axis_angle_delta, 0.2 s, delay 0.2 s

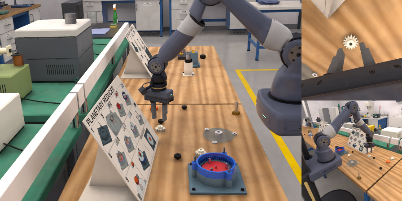R 550 -97 62, 0 0 -100, 87 -49 -1, 37. Base. Camera 526 1256 655, 4 -93 -36, -100 -3 -3

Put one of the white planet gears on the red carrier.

position: -0.2 0.2 -3.4
base: 0.0 0.0 0.0
